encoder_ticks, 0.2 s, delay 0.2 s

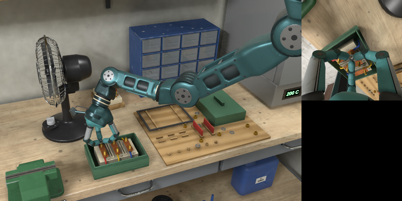R joints -10 42 50 39 -81 104, 597 164 75, 0 0 -100, -11 -99 0, 14, tips 0 -16 136, 12 7 136, -14 8 136. Torso joints 824. Base. Camera -69 836 833, 48 -70 -53, -82 -57 2
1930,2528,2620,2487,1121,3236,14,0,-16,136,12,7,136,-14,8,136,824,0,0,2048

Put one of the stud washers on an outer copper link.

1930,2532,2593,2490,1140,3221,0,0,-14,135,11,4,134,-12,5,134,824,0,0,2048
